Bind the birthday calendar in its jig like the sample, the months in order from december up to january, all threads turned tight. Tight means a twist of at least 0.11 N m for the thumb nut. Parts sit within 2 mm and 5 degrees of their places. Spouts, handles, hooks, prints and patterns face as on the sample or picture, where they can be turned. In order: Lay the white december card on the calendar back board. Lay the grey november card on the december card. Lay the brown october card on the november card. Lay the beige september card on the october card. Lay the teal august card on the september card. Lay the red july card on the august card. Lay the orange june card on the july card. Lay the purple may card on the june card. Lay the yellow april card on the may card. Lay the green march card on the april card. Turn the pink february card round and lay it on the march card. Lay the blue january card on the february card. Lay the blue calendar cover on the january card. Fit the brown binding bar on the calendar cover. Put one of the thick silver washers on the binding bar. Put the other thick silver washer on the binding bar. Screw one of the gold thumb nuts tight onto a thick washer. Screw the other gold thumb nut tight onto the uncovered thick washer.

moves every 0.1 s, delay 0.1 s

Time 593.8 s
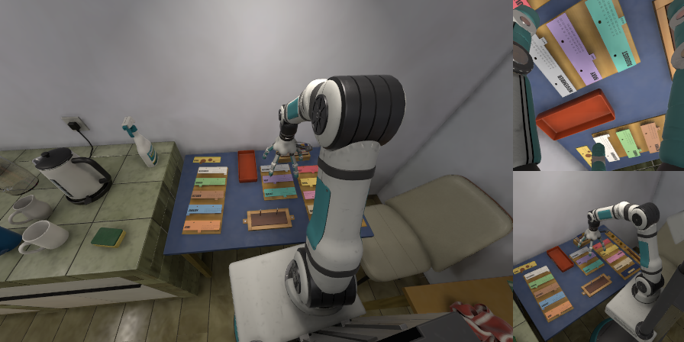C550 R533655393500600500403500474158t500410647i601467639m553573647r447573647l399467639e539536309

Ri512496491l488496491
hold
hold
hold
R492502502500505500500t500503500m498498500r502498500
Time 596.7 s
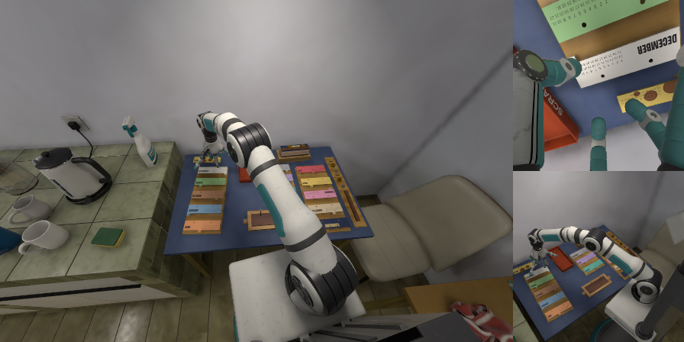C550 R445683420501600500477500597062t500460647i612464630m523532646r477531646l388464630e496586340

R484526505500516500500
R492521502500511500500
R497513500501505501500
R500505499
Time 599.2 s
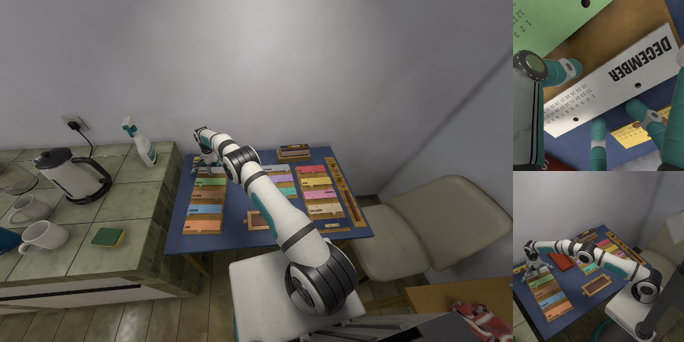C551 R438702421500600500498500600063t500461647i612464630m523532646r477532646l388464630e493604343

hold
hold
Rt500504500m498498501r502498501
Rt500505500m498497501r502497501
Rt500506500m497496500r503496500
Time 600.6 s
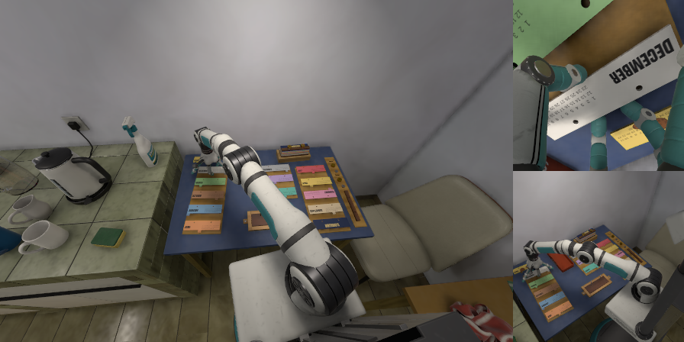C551 R438703421500600500498500600049t500468647i606466635m519527647r481527647l394466635e493604343

hold
Rt500503499i498501501m499497499r501497499l502500501
Rt500501500i503499497m500501500r500501500l497499497
Rt500499500l498499498
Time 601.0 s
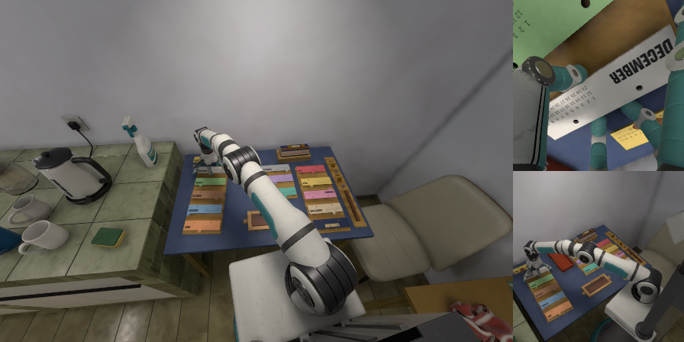C551 R438703421500600500498500600050t500468647i601467639m519527647r481527647l399467639e493604343

Ri504499497m501501500r499501500l498500499
Rt500499500
Rt500499500m501501500r499501500
Rt500497500i504498497m502502500r498502500l498499498
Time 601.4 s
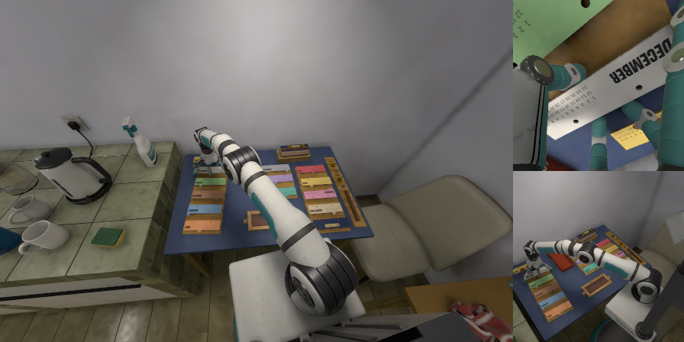C551 R438703421500600500498500600053t500466647i601467639m520529647r480529647l399467639e493604343

Rl496498497
Ri507498494m501500500r499501500l492497494
Ri507498494
Rt500500499i507498494r500499499l496499496
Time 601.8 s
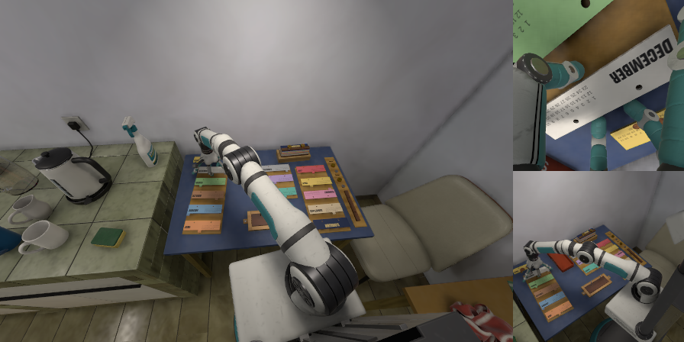C551 R438703421500600500498500600058t500464647i606466636m521530647r478530647l394466636e493604343

Ri507498494l495498495
Ri504499496
Ri502499498l496499497
hold
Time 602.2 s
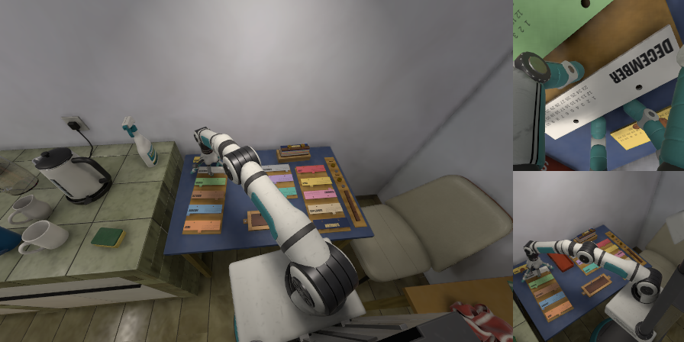C551 R438703421500600500498500600057t500464646i611464631m521530647r479529646l390464631e493604343

Rl499500499
R501497499
hold
hold
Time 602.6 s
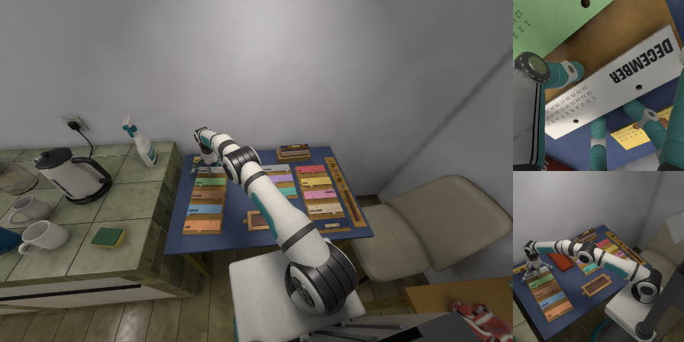C551 R438703421500600500498500600057t500464646i613463629m521530647r479529646l389464631e493604343

Rl498499498
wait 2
Rt500503500m498496499r502498500l497499497
Rt500504500m497495499r502497500l497499497
Rt500504500r502497500
Rt500499500m499499500r502497500
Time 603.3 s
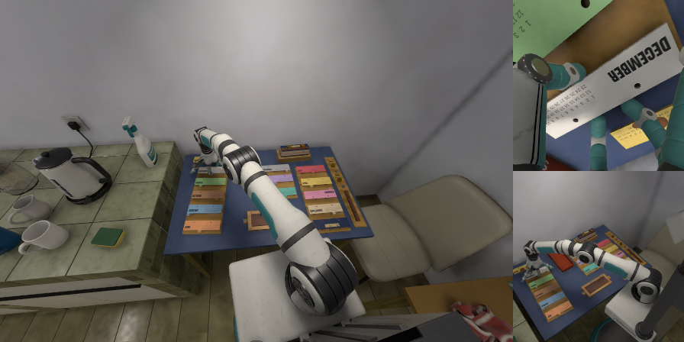C551 R438702421500600500498500600051t500466647i612463629m520527646r480528646l390464632e493604343

Rt500501500r500499500
Rt500505498i499501501m498497499r501498499l499500499
Rt500507498i496502504r502498499l502501501
Ri494502505m498496499r502497499l504501503
Ri494502505l503501503
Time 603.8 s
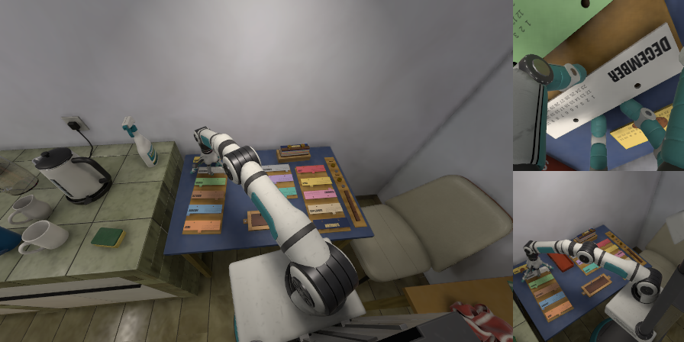C551 R438702421500600500498500600050t500467646i610464632m519527646r481527646l393465635e493604343

Rt500504499i494502504l501500501
Ri494502505
Ri494502504l501500500
hold
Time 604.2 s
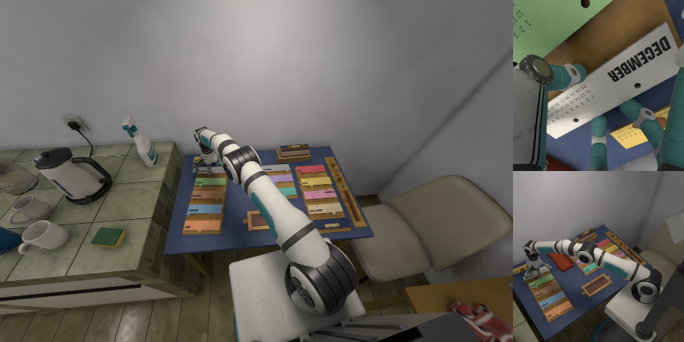C551 R438702421500600500498500600049t500467647i603467638m519526647r481527646l396466637e493604343

R502495499i498500501l501500500
R502489499i497501502l504502503
R502478499i496501502l506502504
R503467497
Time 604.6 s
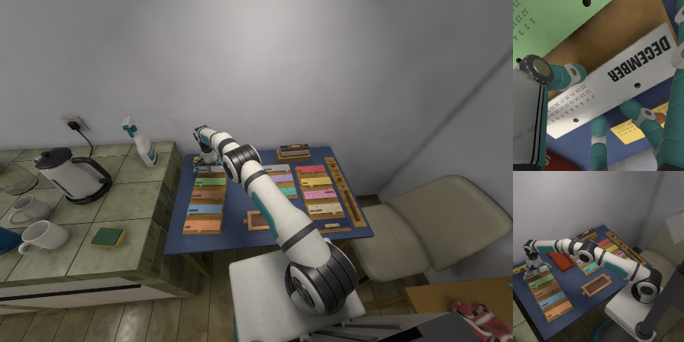C551 R439698421500600500498500600049t500467647i597468641m519526647r481527646l400468640e493600342

R509460492
R518462483
R527471475500499500500
R534484469
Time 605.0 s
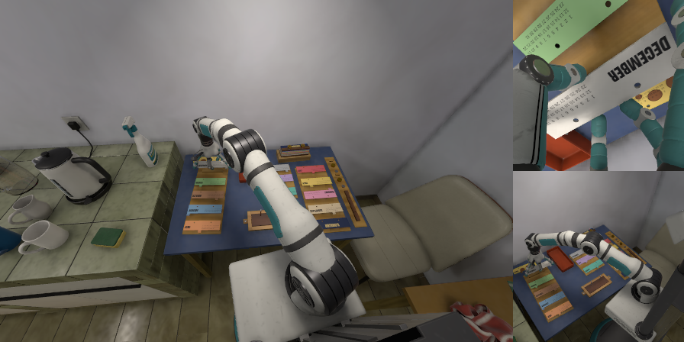C551 R444684417500600500497500600049t500467647i595469642m519526647r481527646l403468641e496585339

R538494465
R539498463499499500500
R540499462
R540499462r500496499l501501501
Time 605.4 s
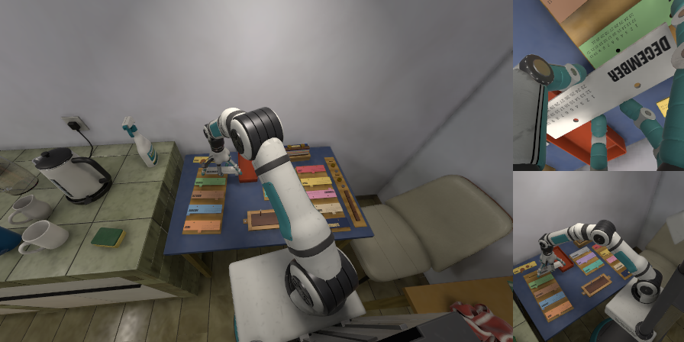C550 R459682402499600500496499600049t500467647i595469642m519526647r481527646l403468641e504564331

R540499462500499500500
R540499462
R540499462499499499500
R541500462
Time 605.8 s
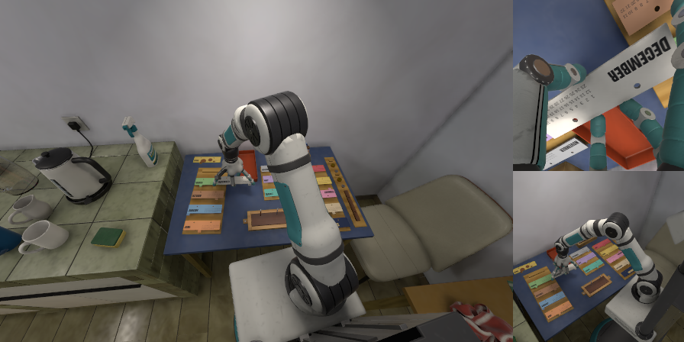C550 R479682384499600501494499600049t500467647i595469642m519526647r480526646l404469642e515548320

R540500463t500505498m500496499r502497499l499499499
R540499463500499500500
R540499463
R540499462r501497499l501500500
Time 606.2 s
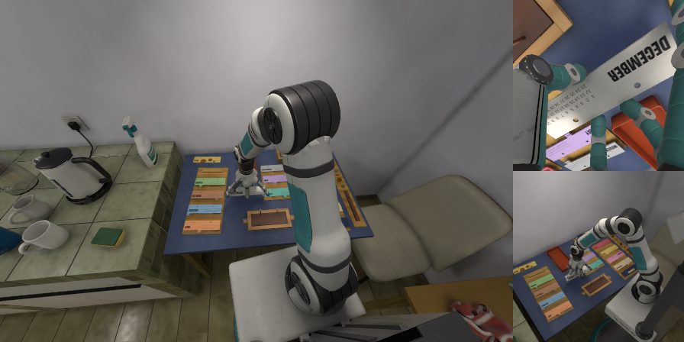C550 R496682368499600501493499600049t500467646i595469642m519526647r481527646l403469641e524539311

R539499463499499499500
R538500464
R535502467500499500500
R529504473
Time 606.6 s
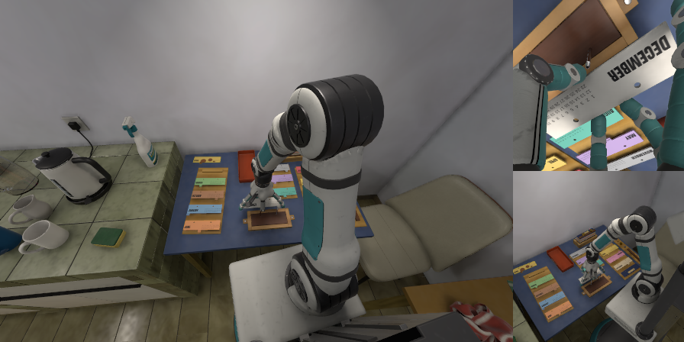C550 R512682353499600501492499600049t500467646i595469642m519526647r481527646l405469642e531534302

R521506481
R511508490
R505507496
hold
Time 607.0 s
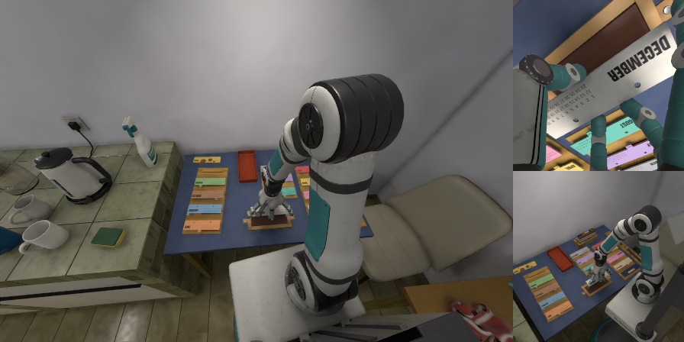C550 R518685348499600501492499600049t500467646i595469642m519526647r481527646l405469642e533533301

hold
hold
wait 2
R500500500
hold
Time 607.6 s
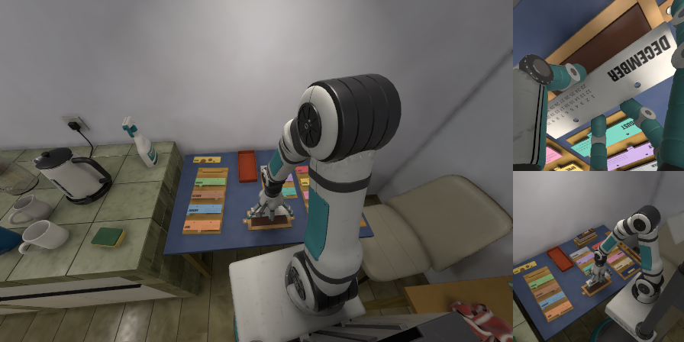C550 R518686348500600500492500600049t500467646i595469642m519526647r481527646l405469642e532533302

hold
hold
R501501500499500500500
R502502501
R502503501
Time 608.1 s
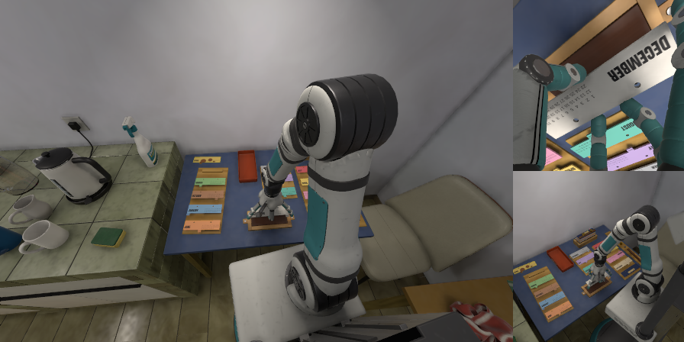C550 R518686348500600499492501600049t500467646i595469642m519526647r481527646l405469642e532534303

R501502500
R500502500
R501502500
R501502499
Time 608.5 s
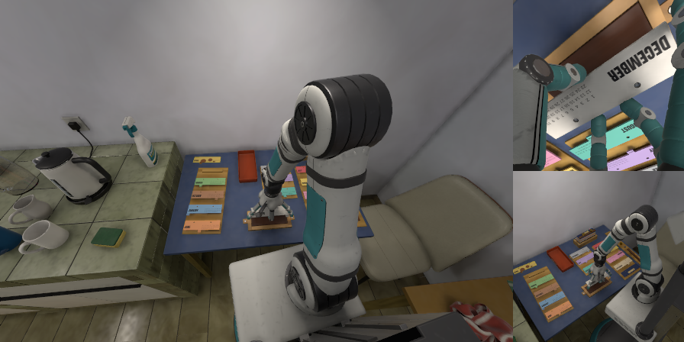C550 R518688349500600499492501600049t500467646i595469642m519526647r481527646l405469642e532534304

Rm498496498r500496499
hold
hold
R501508499
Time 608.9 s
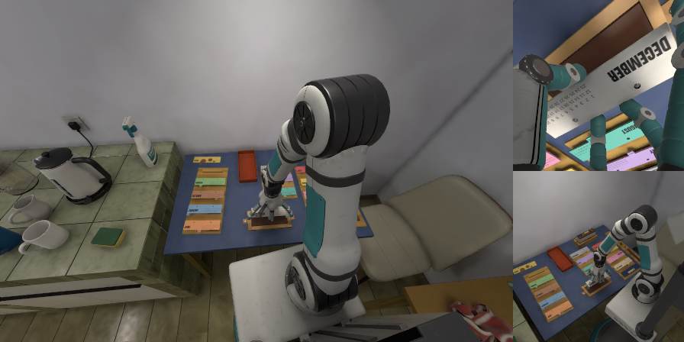C550 R518688349500600499492501600049t500467646i595469642m519526646r480526646l405469642e532535305

R501517499
R501523500
R501524500
R501519499500501500500
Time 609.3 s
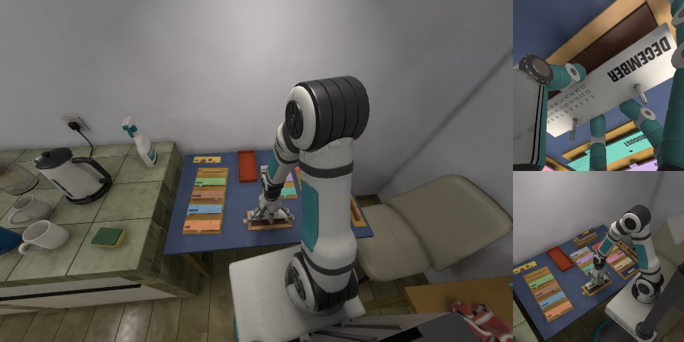C550 R518697349500600499492501600049t500467646i595469642m518526646r480526646l405469642e529540314

R501511499m500497499r501497499
R501505499
hold
hold
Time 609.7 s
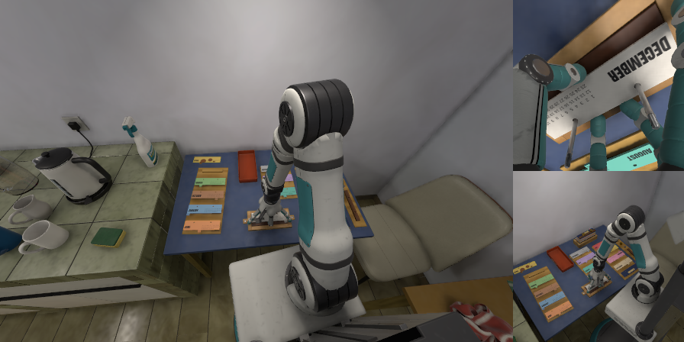C550 R518701348500600499493501600049t500467646i595469642m519526646r480526646l405469642e528542317

Rt500504499r501498500
Rt500501500m500499500r500499500
Rt500499500m500501500r499500500
Rr499500500
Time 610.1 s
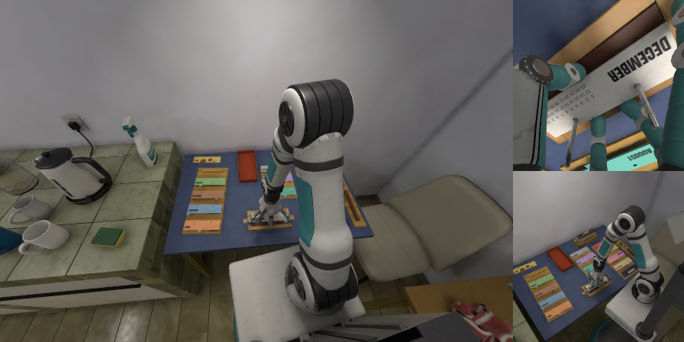C550 R518701348500600499493501600051t500466647i595469642m519527646r480527646l405469642e528542317

Rt500499500m501501500r499501500
Rt500499500
Rt500497500m502502500r498503500
Rt500494500i506498497m503504500r497504500l494498497
Rt500493500i511497493m503504500l489497493
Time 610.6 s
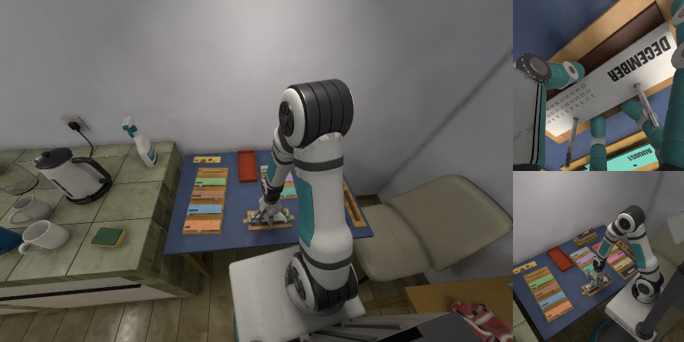C550 R518701348500600499493501600055t500464647i595469642m520528646r479529647l404469642e528542317

Ri512496491r498503500l488496491
Rt500499500i510497492l490497492
Rt500502500i507497494m501501500l493498494
Ri505498496l495499496
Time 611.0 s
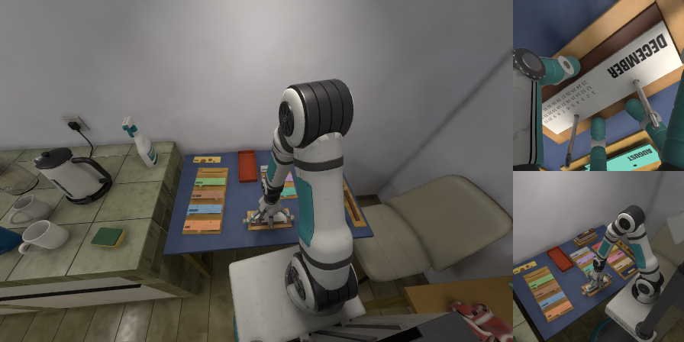C550 R518701348500600499493501600064t500458647i609465633m523532646r476532647l391465632e528542317

Rl497499498
hold
R501498500
R501497500
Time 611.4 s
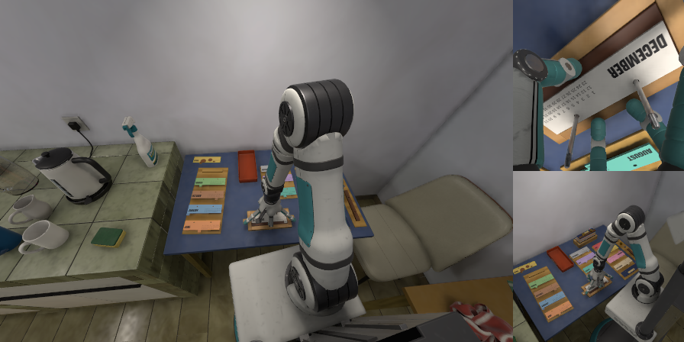C550 R518701348500600499493501600064t500460647i613463629m523532646r476532647l388464630e528542317

R501490499l498499498
R501482499l498499498
R501472499
R501466499
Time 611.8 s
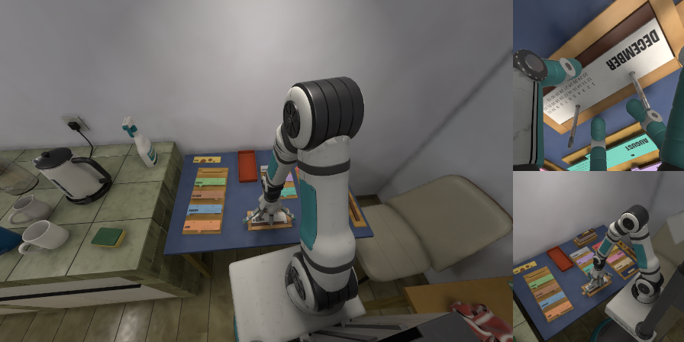C550 R518693349500600499493501600064t500460647i613463629m523532646r476532647l387463629e530537310

R501468501
R502475507
R505485520
R507493533
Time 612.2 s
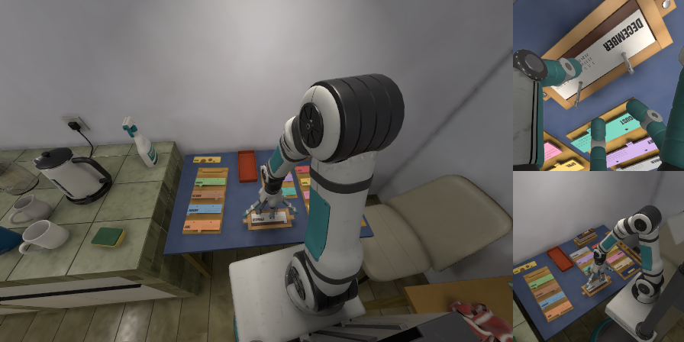C550 R518683351500600500492500600064t500460647i613463629m523532646r476532647l387463629e533533301

R508497544500499500500
R509499549
R511500550
R511500550
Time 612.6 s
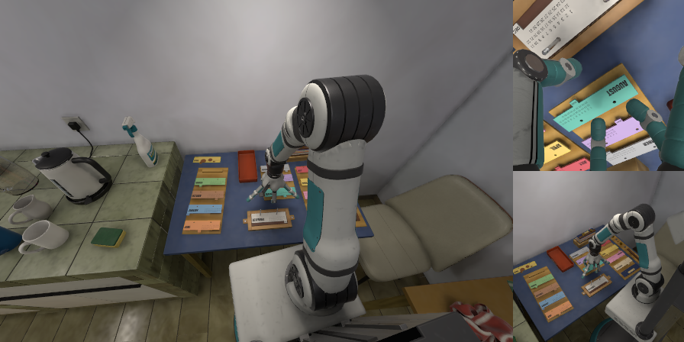C550 R521682370500600499492501600064t500460647i613463629m523532646r476532647l387463629e534537310

R510499550
R510499550
R510499550501499499500
R510499550
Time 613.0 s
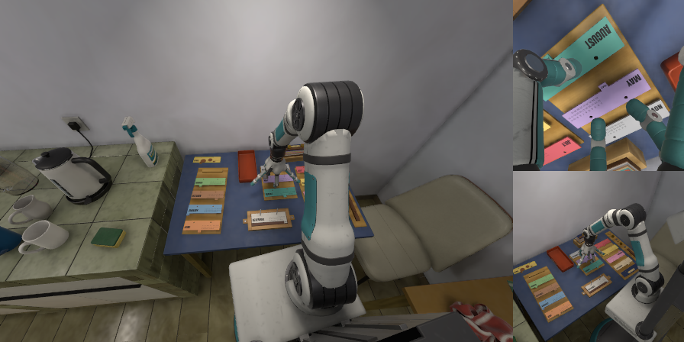C550 R525682393500600499491501600064t500460647i613463629m523532646r476532647l387463629e535544322

R510500549
R510503549
R510508547
R508514543501499500500
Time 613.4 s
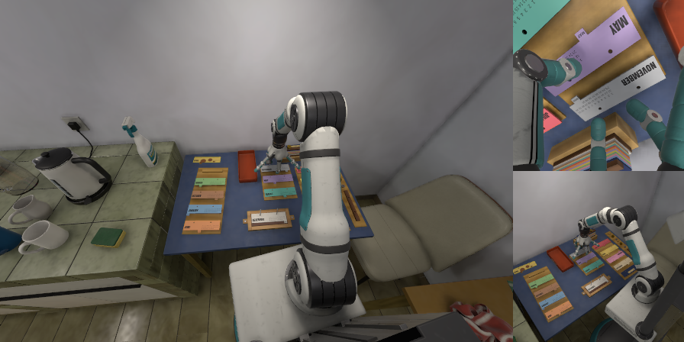C550 R530684417501600499491501600064t500460647i613463629m523532646r476532647l387463629e536558338

R506520531
R504522519
R503517508
R501511502
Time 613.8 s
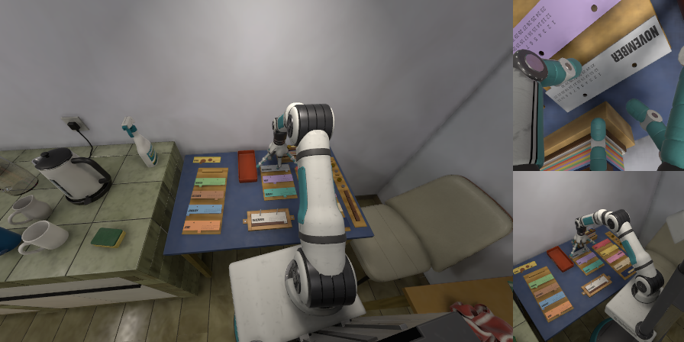C551 R531692427501600499490501599064t500460647i613463629m523532646r476532647l387463629e537568344

R500505499
R500501499
hold
hold
R500506500500500501500t500501500r501499500
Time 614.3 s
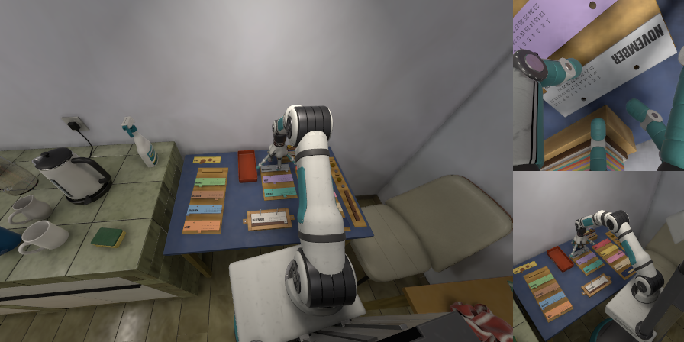C551 R531694427501600500490500600064t500460647i613463629m523532646r476532647l387463629e537570346

R500513500
R500516500
R500516499500499501500
R500511499r501501500
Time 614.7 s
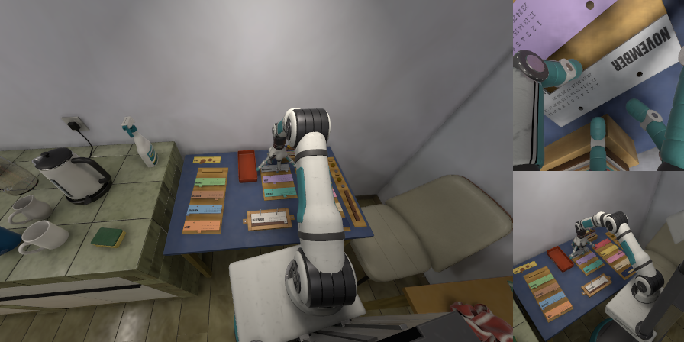C551 R531700427500600500490500599062t500461647i613463629m523532646r477530646l387463629e537573348

R500508499500500500500
Ri499501501r500504501
Ri500501500
hold
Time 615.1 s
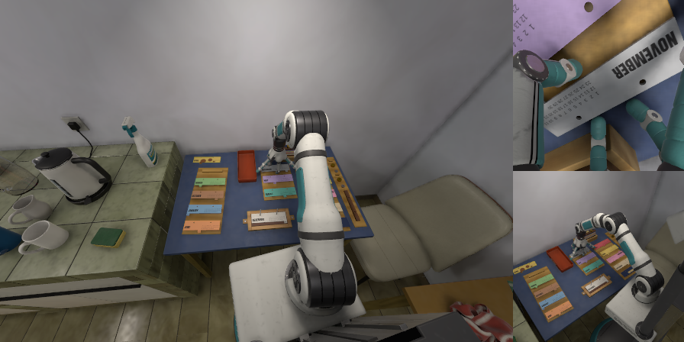C550 R531702427499600500490500599062t500461647i613463629m523532646r478532647l387463629e537575349

Rr500502500
Rt500502500m499499500r501498500
R501499499t500505500i499500501m497496500r503495500
R502499499
Rt500505500m497496500r503495500
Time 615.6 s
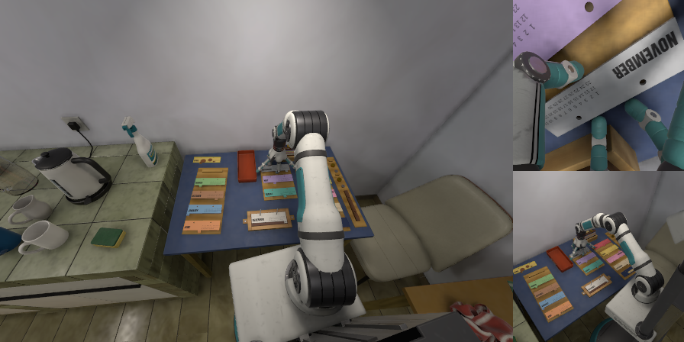C551 R531703427499600500490500599057t500464647i614463628m522530646r479530647l387463629e537575349

Rt500505500m497496500r503495499
Rt500502500r503495499
Rm500499500r501498499
Rt500505498i497501503m499498499r502496499l502501502
Rt500507497i494502505m498497498r502496498l505502505
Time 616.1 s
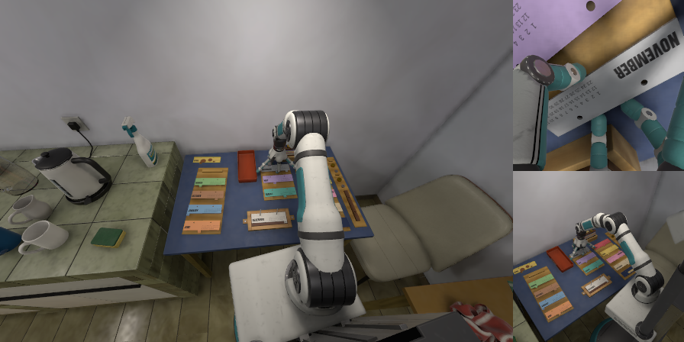C551 R531702427500600500490500599050t500466647i613463628m520527647r481527647l387463629e537575349

Rl507502506
R501494499t500506498i494502505m498496499r503495498l506502505
R501487499i494502505m499496499l505502504
R501475498i494502505l505502504
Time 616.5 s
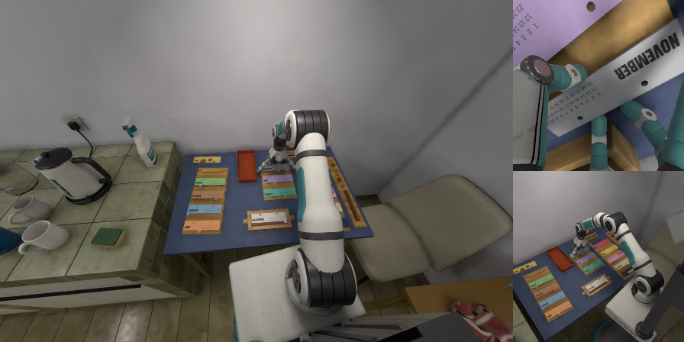C551 R531701427499600500490500599049t500468646i609465632m519527646r482527647l394466635e537574348

R500465496i494502505r502495499l505502504
R498461487i494502505l504501503
R496465475i494502504
R495476462i495502503
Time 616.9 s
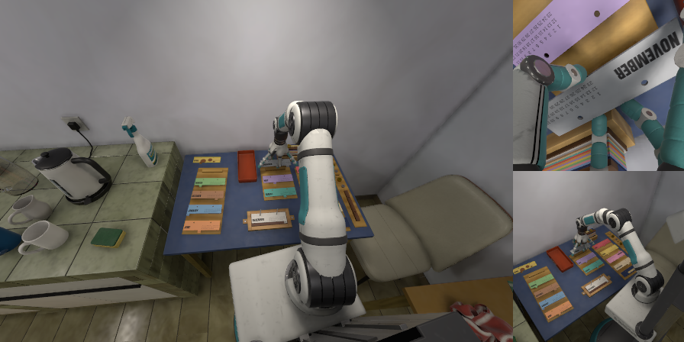C551 R531687423500600500490500599049t500468647i602467638m519527646r482527647l399467639e537565342

R493487453
R493495449i496501502r501495498
R493498449
R492499449
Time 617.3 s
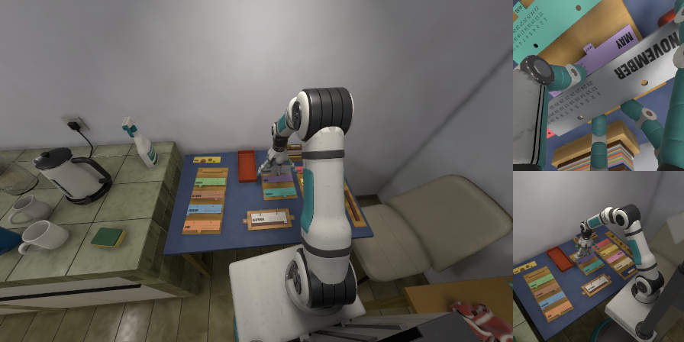C550 R528682403500600500490499599049t500467647i597469641m519527646r482526647l399467639e536551330

R492499449
R493500449
R493500449
R493499449499499501500
